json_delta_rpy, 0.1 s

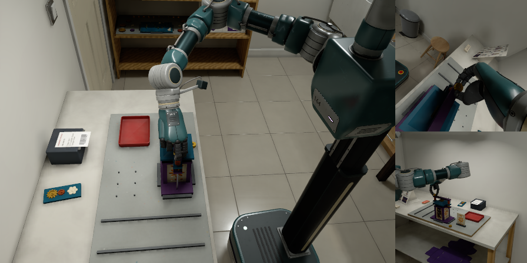R 510 -25 236, 0 0 -100, -6 100 0, 18, tips 15 30 124, 24 63 125, 6 63 125, -10 42 56, -22 42 51. Base. Camera 609 552 916, -18 -68 -71, -98 20 6

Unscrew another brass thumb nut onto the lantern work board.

{"arm": {"rotation": {"roll": -0.4, "pitch": 0.1, "yaw": 11.7}, "grip": 0.03}}
